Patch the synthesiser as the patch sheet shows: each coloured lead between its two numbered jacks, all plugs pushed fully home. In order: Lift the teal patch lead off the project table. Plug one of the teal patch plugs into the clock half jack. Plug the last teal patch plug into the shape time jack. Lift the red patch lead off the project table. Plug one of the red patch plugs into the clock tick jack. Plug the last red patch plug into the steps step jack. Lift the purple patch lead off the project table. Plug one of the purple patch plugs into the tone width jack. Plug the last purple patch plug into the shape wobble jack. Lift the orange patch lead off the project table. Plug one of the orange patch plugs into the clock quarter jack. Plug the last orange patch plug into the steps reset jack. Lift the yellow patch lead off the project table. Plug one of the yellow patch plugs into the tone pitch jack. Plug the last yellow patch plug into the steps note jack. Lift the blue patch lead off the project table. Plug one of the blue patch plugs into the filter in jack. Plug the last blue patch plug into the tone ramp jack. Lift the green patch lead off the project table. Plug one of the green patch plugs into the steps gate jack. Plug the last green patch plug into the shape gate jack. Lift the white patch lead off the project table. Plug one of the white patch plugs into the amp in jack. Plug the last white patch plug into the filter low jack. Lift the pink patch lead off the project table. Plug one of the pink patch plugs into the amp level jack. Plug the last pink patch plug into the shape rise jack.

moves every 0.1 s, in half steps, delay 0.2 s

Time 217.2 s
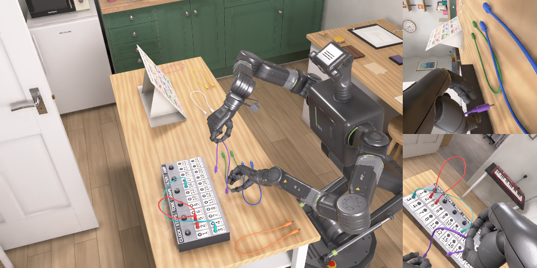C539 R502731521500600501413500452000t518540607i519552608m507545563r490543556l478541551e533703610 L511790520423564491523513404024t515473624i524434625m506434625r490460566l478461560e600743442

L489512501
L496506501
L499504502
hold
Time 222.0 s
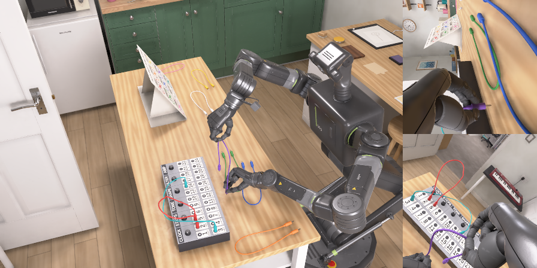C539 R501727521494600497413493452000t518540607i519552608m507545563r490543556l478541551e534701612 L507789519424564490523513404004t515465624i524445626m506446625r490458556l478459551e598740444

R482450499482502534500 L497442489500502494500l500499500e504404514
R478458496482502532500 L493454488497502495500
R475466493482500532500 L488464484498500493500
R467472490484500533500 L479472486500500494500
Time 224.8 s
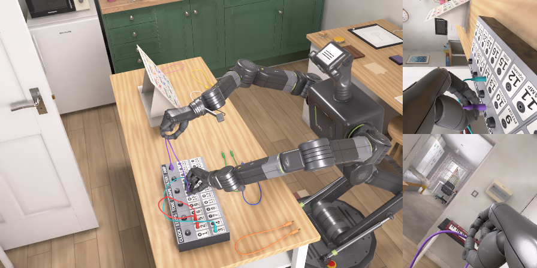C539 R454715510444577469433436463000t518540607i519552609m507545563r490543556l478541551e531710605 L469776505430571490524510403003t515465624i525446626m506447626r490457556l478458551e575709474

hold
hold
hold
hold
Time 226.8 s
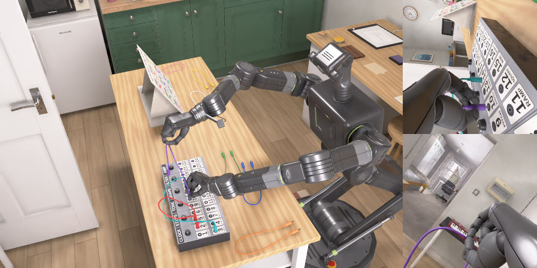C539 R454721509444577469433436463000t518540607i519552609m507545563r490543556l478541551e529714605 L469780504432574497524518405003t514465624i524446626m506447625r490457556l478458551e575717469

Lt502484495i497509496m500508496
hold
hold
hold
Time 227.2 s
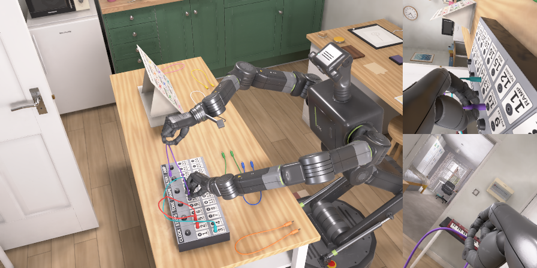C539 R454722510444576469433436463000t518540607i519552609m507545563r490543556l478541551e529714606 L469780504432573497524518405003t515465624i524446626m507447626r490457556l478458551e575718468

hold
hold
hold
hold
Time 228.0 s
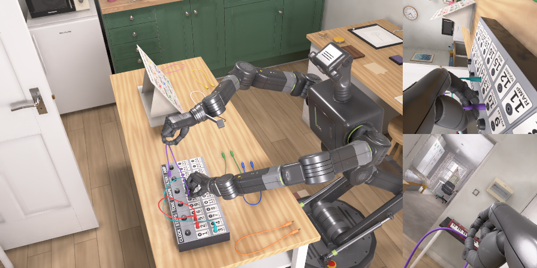C539 R454722510444577469433436463000t518540607i519552609m507545563r490543556l478541551e529714606 L469780504432573497524518405003t515465624i524446626m507447625r490457556l478458551e575718468

hold
hold
hold
hold
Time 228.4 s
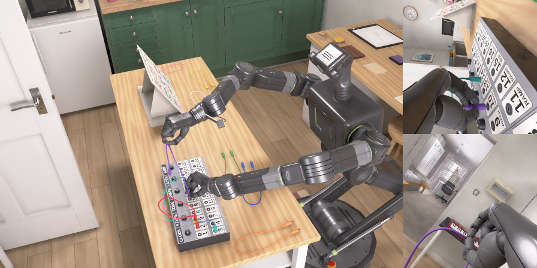C539 R454722510444577469433436463000t518540607i519552609m507545563r490543556l478541551e529714606 L469780504432573497524518405003t515465624i524446626m507447625r490457556l478458551e575718468

L503504503i498509497
L503502503t501489497i499505498m499503498r500501502l501501502e500502500
Lt501498499i500498499m500496499r500502506l501503504e499508498
L502500501499500498500t500503500i500491500m500492500r501503507l501502505
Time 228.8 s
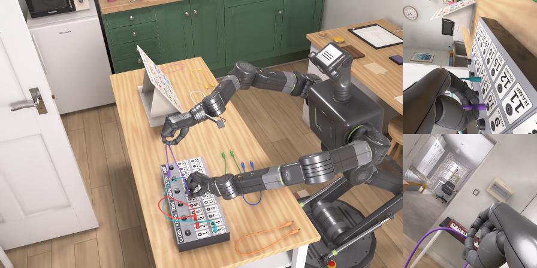C539 R454722510444577469433436463000t518540607i519552609m507545563r490543556l478541551e529714606 L469780504432573497524518405003t515465624i524446626m507447625r490457556l478458551e575718468

L501498502492502493500m500492500r500501507e490488520
L500494506483502489500t500504500i499494499m500493500l500500502
L498490508477502485500t500502500i499499499m500497500r500500502l500500502e481464551
L498486506477502485500r500500502e481470551
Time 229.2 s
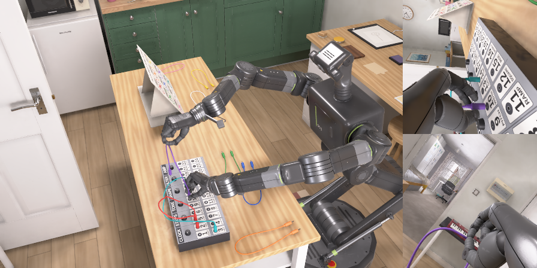C539 R454722509444577469433436463000t518540607i519552609m507545563r490543556l478541551e529713606 L470780504435576495524514404013t515467624i524438626m507439625r490460564l479460556e575718469

L501496502484502489500m500501500l500500502e485486535
hold
L502504501
Ll501500501
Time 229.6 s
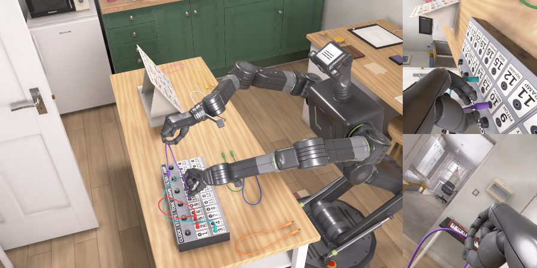C539 R454721510443576469433436463000t518540607i519552609m507545563r490543556l478541551e529713606 L469778505442580486523499403016t515468624i523438625m507438625r490460566l478461558e572711478

R502502501
hold
hold
hold
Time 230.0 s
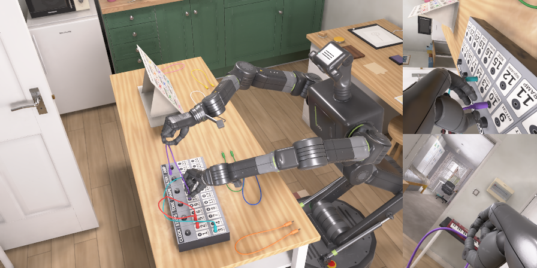C539 R454722509444577469433436463000t518540607i519552609m507545563r490543556l478541551e529713606 L469779505442580486523499403015t515468624i523438625m507438625r490460566l479461559e572712478

hold
hold
hold
hold
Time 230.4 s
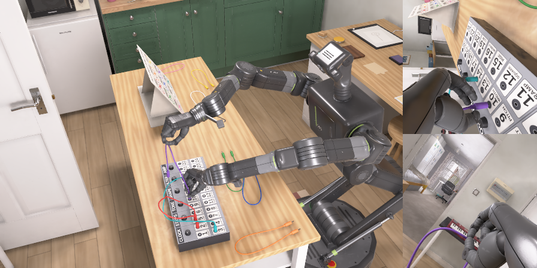C539 R454722509444577469433436463000t518540607i519552609m507545563r490543556l478541551e529713606 L469779505442580486523499403015t515468624i523438625m507438625r490460566l479461559e572712478

hold
hold
hold
hold
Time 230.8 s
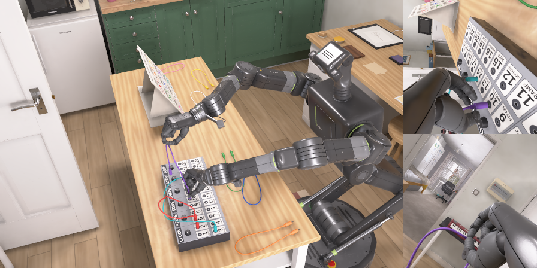C539 R454722509444577469433436463000t518540607i519552609m507545563r490543556l478541551e529713606 L469779505442580486523500403015t515468624i523438625m507438625r490460566l479461559e572712478

L504500501t500497500i500501500m500503500
L504500501500498500500t500495500i500503500m500505500
L501498502e500508494
Lt500495500i500503500m500505500
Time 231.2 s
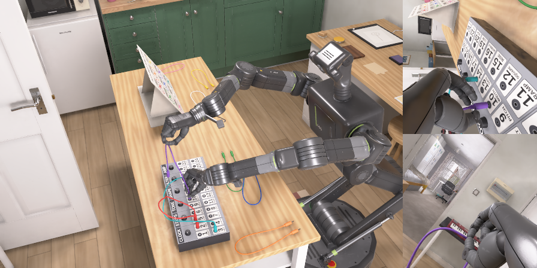C539 R454722509444577469433436463000t518540607i519552609m507545563r490543556l478541551e529713606 L469779505442580486523500403013t515467624i523438625m507440625r490460566l479461559e572712478

Lt500496500i500503500m500505500
Lt500501500i500503501m500505500
Li500504501m500505500
Lt500498500i500499500m500501500
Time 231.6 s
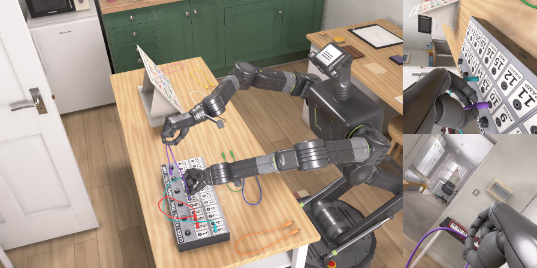C539 R454722509444577469433436463000t518540607i519552609m507545563r490543556l478541551e529714606 L469778505442580485524500403004t515463625i523442625m507446625r490460566l479461559e572712477

Lt501490497i500502498m499503498r500500499
Lt502484495i499505497m499505497r500500497l500500497
L504502501t502484495
L504504499t502484495i499507498m500506497r500500497
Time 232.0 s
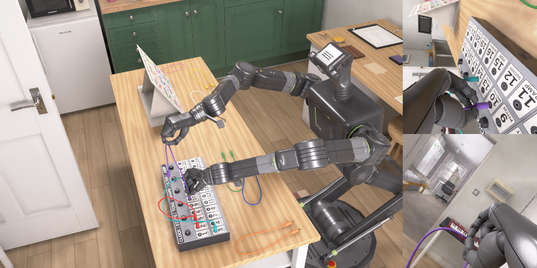C539 R454722509444577469433436463000t518540607i519552609m507545563r490543556l478541551e529714606 L469778505442580485524500403002t515462624i524443625m506448625r490460566l479461559e572712477

L502508499r500500497l501499498
Re503500497 L502512499t502485494l501499498e499518489
L503518497t502483493i498509497m499507496r500500497l501499498
L503524497t503480492i497510497m499508496r500500497l500500498
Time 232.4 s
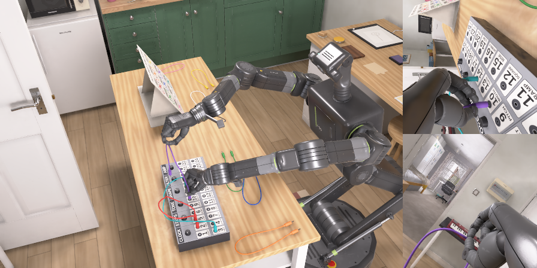C539 R454722510443576469433436463000t518540607i519552609m507545563r490543556l478541551e529714606 L469778505442580485524500403000t515460624i524442625m506449625r490460562l479460556e572712477

L502528499500500500500t503480492i497511496m499509496l500500498
L500532500r500499497l500500498e498524491
L501536498l500499498e494528492
L501540498e493528494
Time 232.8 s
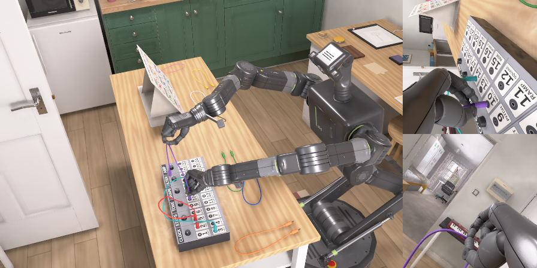C539 R454722510443576469433435463000t518540607i519552609m507545563r490543556l478541551e529714605 L469779504441579486524500403000t513459624i524443625m506450624r490460559l479459553e573715475

L502532499
Lr500499499
hold
hold
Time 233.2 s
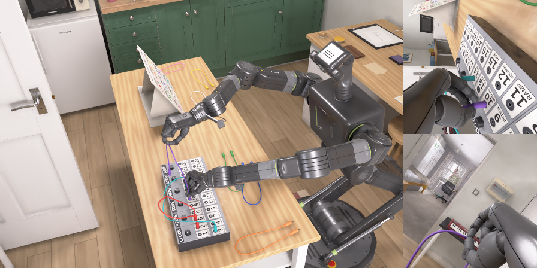C539 R454722510444576469433436463000t518540607i519552609m507545563r490543556l478541551e529713605 L469781504440579486524501403000t510459623i523443625m506451624r490459557l478459551e573718473

Lr499499499
hold
hold
hold
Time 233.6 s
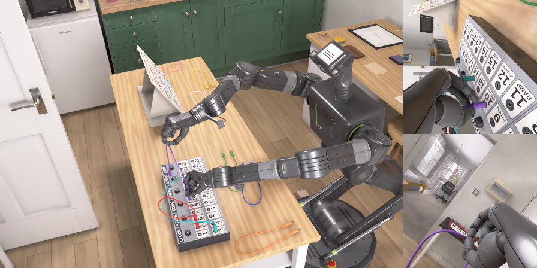C539 R454722510444576469433436463000t518540607i519552609m507545563r490543556l478541551e529714605 L469781504440579486524501403000t510459623i523443625m506451624r490458556l478459551e572718473

hold
hold
hold
hold
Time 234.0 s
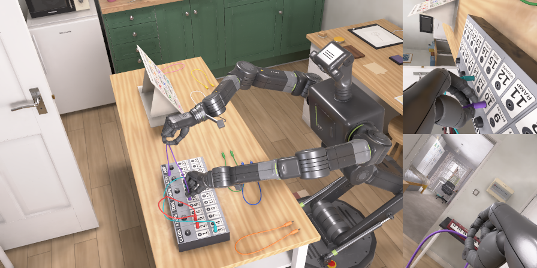C539 R454722510444576469433436463000t518540607i519552609m507545563r490543556l478541551e529714605 L469781504440579486524501403000t509459623i523443625m506451624r490458556l478458551e572718473

Le497518495
Le496532486
Le499538481
Le499542481
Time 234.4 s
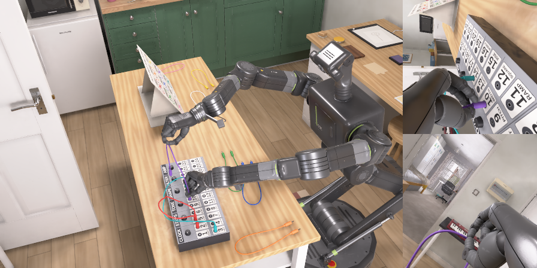C539 R454722510443576469433436463000t518540607i519552609m507545563r490543556l478541551e529713605 L469781504440579486524501403000t509459623i523443625m506451624r490458556l478458551e573718472

Le499542483
Le498544485
Le500546485
Le500548487
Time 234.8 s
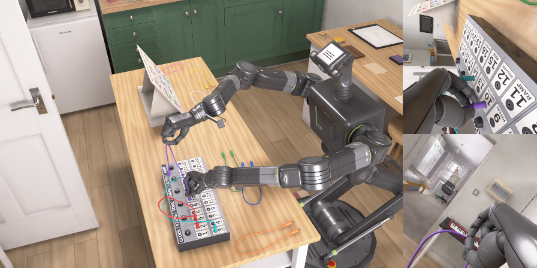C539 R454722510443576469433436463000t518540607i519552609m507545563r490543556l478541551e529713605 L469781504440579486524501403000t509459623i523443625m506451624r490458556l478458551e573724468

Le497550491
Le498550493
L502526499e499554496
Le499556498
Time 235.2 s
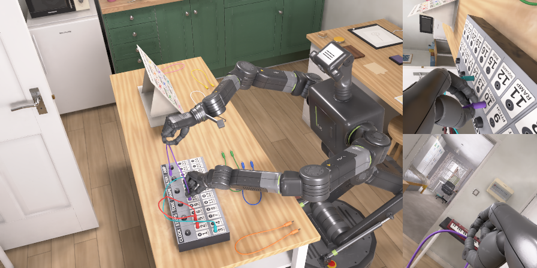C539 R454722510443576469433436463000t518540607i519552609m507545563r490543556l478541551e529713605 L469781504440579486524501403000t509459623i523443625m506450625r490458556l478458551e574734465

Le498556499
Le499556504
Le498556508
Le497556512
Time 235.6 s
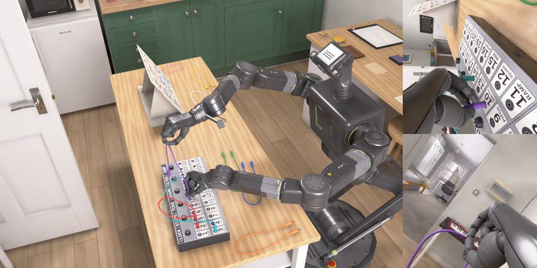C539 R454722510443576469433436463000t518540607i519552609m507545563r490543556l478541551e529714605 L469781504440579486524501403000t509459623i523443625m506450625r490458556l478458551e574742464

Le495558515
Le496558520
Le495556524
Le495554525
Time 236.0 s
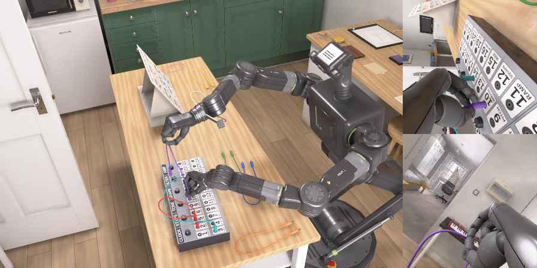C539 R454722510443576469433436463000t518540607i519552609m507545563r490543556l478541551e529713605 L469782504440579486524501403000t509459623i523443625m506450625r490458556l478458551e574752465

Le495552530
Le494550536
L502522499m499508495r500499500e494544536
L502512499t507487495i499506498m500503497r500500502l500500501e493524525
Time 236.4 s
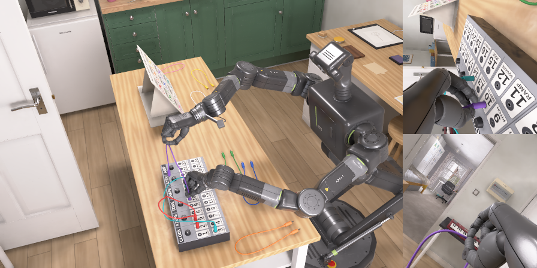C539 R454721510443576469433436463000t518540607i519552609m507545563r490543556l478541551e529713605 L469782504440579486523501403000t509459623i523443625m506450625r490458556l478458551e573764472

L501500498t506502499i500497499m500492499r500501503l501502503e495502511
L501496498t506513501i500491500m501485501r500502508l501502507e496492505
L504496499t506515501i500491500m500484501r500501505
L510490503t504515501i500493500
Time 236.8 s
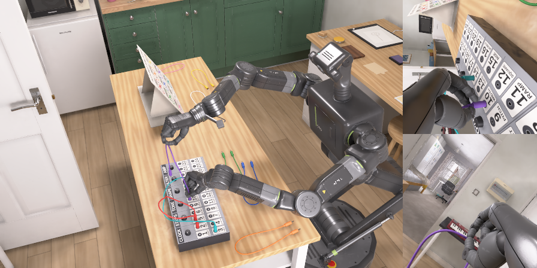C539 R453722509444577469433436463000t518540607i519552609m507545563r490543556l478541551e529713605 L469781504442580486523500403001t511460623i524440625m506447624r490458558l479460553e572767474

L515480505t501506500i500497500r500500502l500500502
L524464505t500501500i500500501m500499500
R504502501 L536450506r500500502
R513504498 L555448512i500501500l500500501
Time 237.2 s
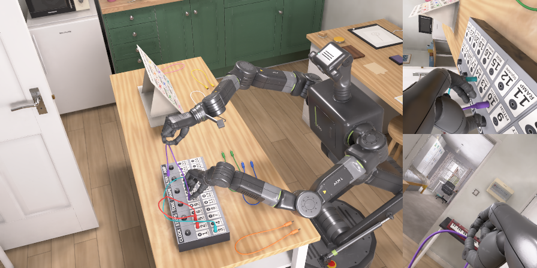C539 R454722509443576469433436463000t518540607i519552609m507545563r490543556l478541551e529713606 L471778504442580486524500403027t516475624i524433625m506433625r490459564l479461559e572766474

R527504493501500496500 L573454515499500502500t499499500r500501501
R542504485502500494500 L588474520499500504500
R552504480504500493500 L596492520499500504500
R557506477504500493500 L600504521499500504500
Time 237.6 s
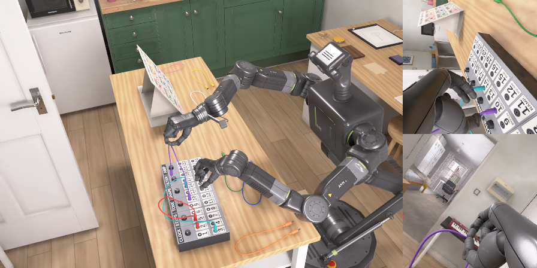C539 R457722509445578469432437463000t518540607i519552609m507545563r490543556l478541551e529713606 L483767507440579485524500403025t515473624i524434625m506433625r490459565l478461560e576766468

R556504479504500493500 L600504521499500504500
R556504479504500493500 L600504521499500504500
R556504479505500491500 L600504521499500504500
R556506479505500491500e513482479 L600504521499500504500
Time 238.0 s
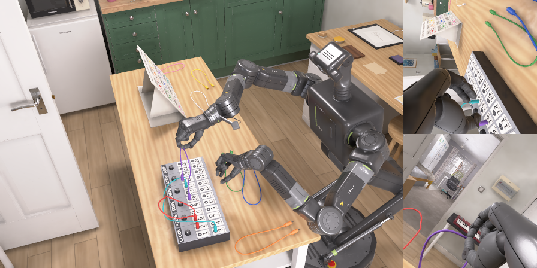C539 R469723504448581472429441461000t518540607i519552609m507545563r490543556l478541551e531711604 L503767512438577484524500403025t515473624i524434625m506433625r490460566l478461560e587772459

R556508479504500493500 L600506523499502504500
R556508485504500493500 L598508521499502504500
R558514488505500491500 L592514521499500504500
R562520495506500485500 L565522513498500506500
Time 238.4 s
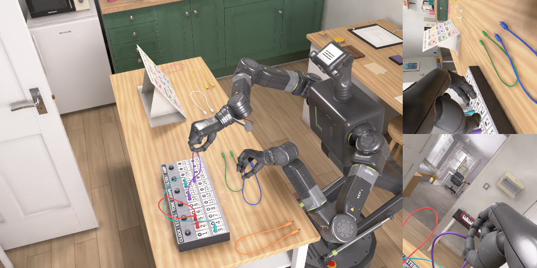C539 R480724499453584474426446460000t518540607i519552609m507545563r490543556l478541551e533707601 L524767516435574484523500403025t515473624i524434625m506433625r490460566l478461560e597775453

R568528501510500480500e509488492 L536532506498500508500
R569534508511500478500e508486494 L512542501498500508500
R565540513510500480500 L504544499498502508500
R558544515510500482500 L502532501
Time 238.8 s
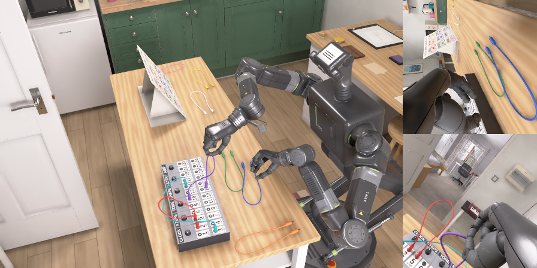C539 R494728499462590479421457457000t518540607i519552609m507545563r490543556l478541551e534706599 L535772518431570483523499403025t515473624i524434625m506433625r490460566l478461560e606779450

R552546515508500486500 L502520501
R547546512508500488500 L501510502
R545548511506500487500 L501508502
R543548511506500487500 L501506502
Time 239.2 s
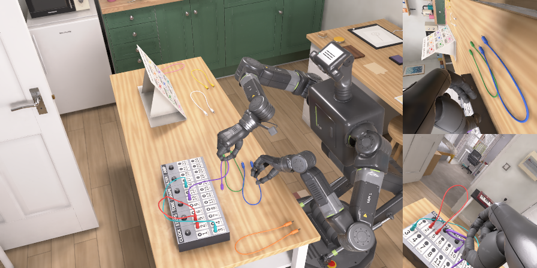C539 R506737502473595485416469455000t518540607i519552608m507545563r490543556l478541551e534706600 L535778518429568483523499403025t515473624i524434625m506433625r490460566l478461560e612783450

R540546512506500487500 L499508502
R536544511509500484500e500504492 L496508499
R527536506510500480500 L492506500
R508520502513500477500 L480504496
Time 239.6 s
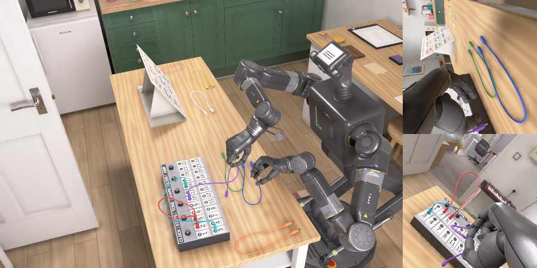C539 R515747504482598490414479453000t518540607i519552608m507545563r490543556l478541551e533709599 L535779518429568483523499403025t515473624i524434625m506433625r490460566l478461560e612784450

R490508499514500473500 L468502495
R478506496510500482500 L456502493
R474510496 L452502492
R480512498 L470502495499500502500
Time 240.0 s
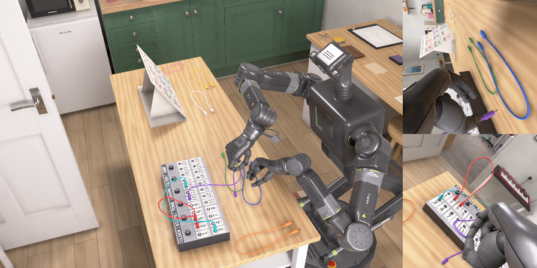C539 R515751504499600500412499453000t518540607i519552608m507545563r490543556l478541551e533711595 L528779516429568483523499403025t515473624i524434625m506433625r490460566l478461560e609784451

R489514501 L490500499
R499516502
R501518502
R501514502
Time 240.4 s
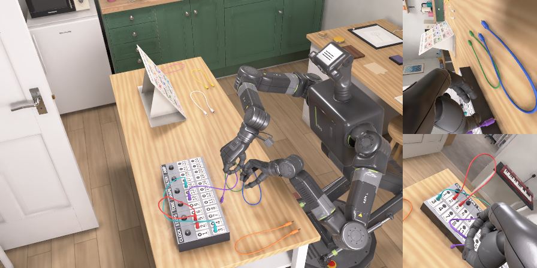C539 R512754503499600500412500452000t518540607i519552608m507545563r490543556l478541551e533713594 L524779515429568483523499403025t515473624i524434625m506433625r490460566l478461560e608784452

R501510502
hold
hold
hold
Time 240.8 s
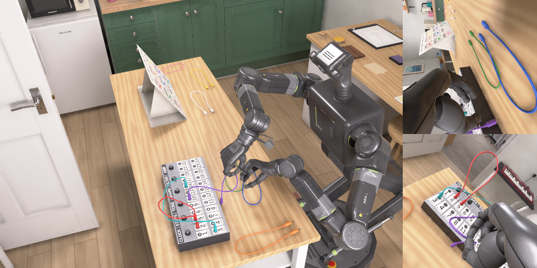C539 R512756503499600500412500452000t518540607i519552608m507545563r490543556l478541551e532714595 L524779515429568483523499403025t515473624i524434625m506433625r490460566l478461560e608784452

R501494502
R503488503
R513488506
R521492508
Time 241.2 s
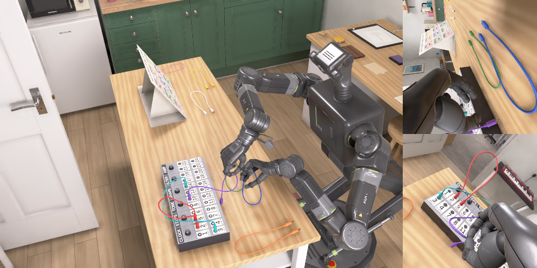C539 R512755503499600500412499453000t518540607i519552608m507545563r490543556l478541551e532714595 L524779515429568483523499403025t515473624i524434625m506433625r490460566l478461560e608784452

R525496507
R525500507
R517504505
R507506504
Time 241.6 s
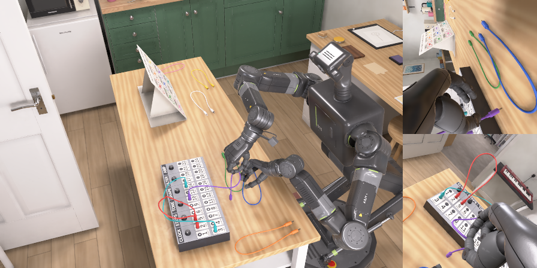C539 R516754504499600500412499452000t518540607i519552608m507545563r490543556l478541551e532712595 L524779515429568483523499403025t515473624i524434625m506433625r490460566l478461560e608784452

R501510502
R501512502e502498501
R501510502
R501506502
